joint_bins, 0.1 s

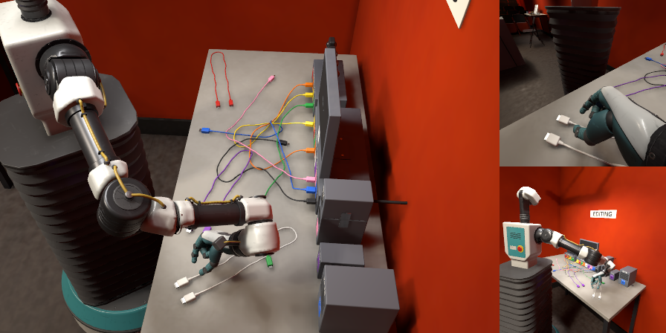R joints -16 73 82 107 -108 -89, 144 -526 57, -57 -3 -82, -5 100 -1, 14, tips 15 27 124, 15 68 126, 6 44 74, -10 40 66, -21 39 59. Torso joints 366. Base. Camera -31 -1130 1089, 32 60 -73, 88 -47 0

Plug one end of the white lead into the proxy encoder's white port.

128 128 128 128 128 128 36 128 128 128 128 128 128 128 128 128 128 128 128 128 128 128 128 127 126 128
